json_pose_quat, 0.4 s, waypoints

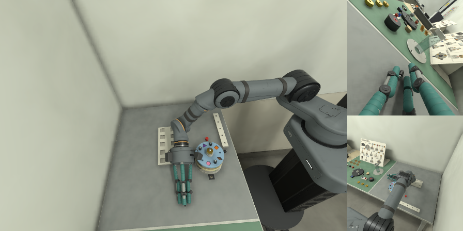R 608 163 22, 4 92 -38, 1 38 93, 25. Base. Camera 597 338 711, 3 -67 -74, -100 5 -9
{"arm": {"position": [0.608, 0.163, 0.022], "rotation": [0.013, 0.015, 0.830, 0.557], "gripper": 0.025}, "base": [0.000, 0.000, 0.000]}

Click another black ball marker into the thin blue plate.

{"arm": {"position": [0.608, 0.164, 0.016], "rotation": [0.014, 0.015, 0.832, 0.555], "gripper": 0.009}}
